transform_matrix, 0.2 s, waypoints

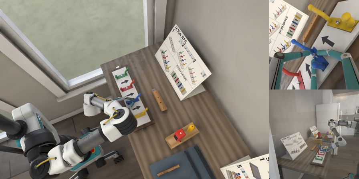R 558 -16 41, 87 -13 -47, -47 7 -88, 21, tips 0 -18 199, 14 6 199, -15 7 199. Base. Camera 429 -459 1176, 15 40 -90, 85 -51 -9
matrix: -0.145 -0.465 0.873 0.558 -0.989 0.070 -0.127 -0.016 -0.002 -0.882 -0.471 0.041; gripper: 0.021; thumb: 0.000 -0.018 0.199; index: 0.014 0.006 0.199; middle: -0.015 0.007 0.199
base: 0.000 0.000 0.000

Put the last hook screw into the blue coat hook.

matrix: -0.149 -0.480 0.864 0.558 -0.989 0.079 -0.127 -0.015 -0.007 -0.874 -0.487 0.041; gripper: 0.027; index: 0.017 0.010 0.199; middle: -0.018 0.010 0.200
